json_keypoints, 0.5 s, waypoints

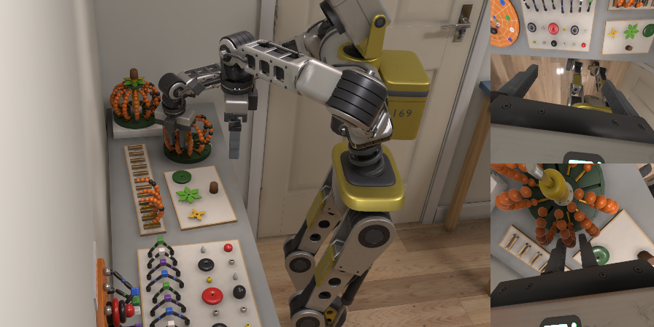R 491 -219 83, -5 -13 -99, -94 34 0, 23. L 336 225 408, 0 0 -100, 0 -100 0, 110. Base. Camera 373 1330 1160, -5 -80 -60, -100 2 5
{"right": {"points": [497.0, -203.7, 201.4, 511.3, -226.9, 82.6, 470.7, -212.0, 82.6]}, "left": {"points": [336.0, 224.5, 527.7, 336.2, 159.5, 407.7, 335.9, 289.5, 407.7]}, "base": [0.0, 0.0, 0.000]}

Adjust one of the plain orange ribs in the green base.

{"right": {"points": [494.1, -204.4, 259.8, 513.9, -223.3, 141.0, 470.9, -218.6, 141.0]}, "left": {"points": [335.9, 224.5, 527.8, 336.1, 159.5, 407.7, 335.9, 289.5, 407.8]}}
